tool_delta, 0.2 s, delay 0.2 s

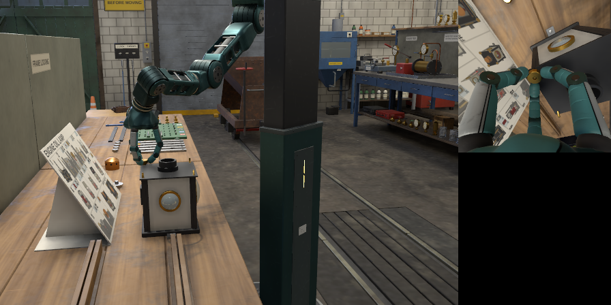R -257 330 1312, 0 100 0, 67 0 -74, 23, tips 0 -20 152, 17 10 152, -17 10 152. Base. Camera 517, 0 23 97, 100 1 0

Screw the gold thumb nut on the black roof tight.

R500501500500501412503t500500499i501501499m498501500 B500500500
